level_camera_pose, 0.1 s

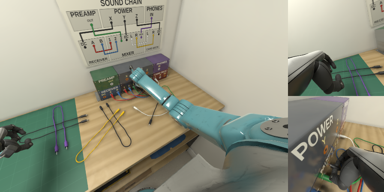R -37 500 576, -48 81 33, 85 33 41, 1, tips 18 35 106, 19 56 107, 7 46 62. L -436 393 175, 4 88 47, 74 29 -61, 12, tips 17 -28 107, 17 -66 108, 6 -44 74. Base. Head -31 45. Camera 512, 0 71 71, 100 0 0
R491625394452581533585533541001t500500500i500500500m500500500 L391598294504588547574529439012t500500500i500500500m500500500 B500500500 E500500

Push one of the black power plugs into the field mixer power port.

R491624394453581533585533541000t502518489i504483488m500499501 Lt499500500 E501500
